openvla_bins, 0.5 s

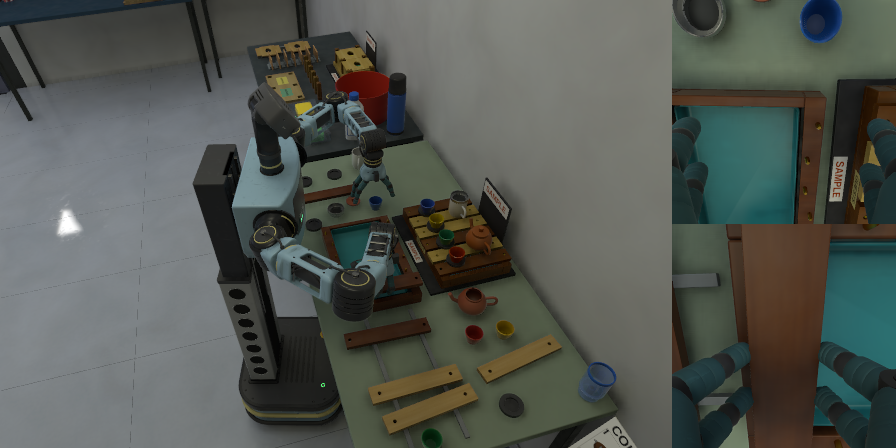R 137 187 1457, 5 72 70, -23 -67 71, 43, tips 19 -29 130, 19 30 131, -19 29 131, -19 -30 131. L 127 -104 1631, 5 72 70, 97 -19 13, 112, tips 18 66 131, 19 -66 131, -19 -66 131, -19 66 131. Base. Camera 2072, -4 -72 -70

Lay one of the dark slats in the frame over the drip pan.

128 134 134 128 127 127 64 128 128 128 128 128 128 128 128 128 128 128 128 128 128 128 128 128 128 255 128 128 128 128 128 128 128 128 128 128 128 128 128 128 128
